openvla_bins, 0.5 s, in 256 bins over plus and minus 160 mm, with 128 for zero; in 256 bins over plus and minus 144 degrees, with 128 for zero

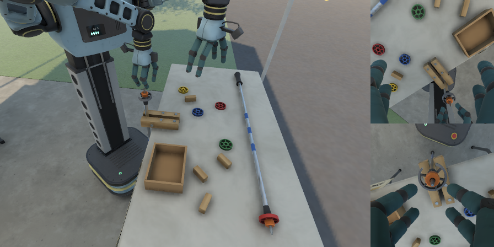R -154 -167 766, -6 72 69, 37 -62 69, 37, tips 19 -26 132, 19 27 131, -19 27 131, -19 -27 131. L 69 -189 614, -6 72 69, -66 49 -57, 112, tips 19 66 131, 19 -66 131, -19 -66 131, -19 66 131. Base. Camera 1399, 6 -72 -69

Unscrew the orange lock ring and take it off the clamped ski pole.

128 153 150 128 129 129 84 128 128 128 128 128 128 128 128 128 128 128 128 128 128 128 128 128 128 255 128 128 128 128 128 128 128 128 128 128 128 128 128 128 128
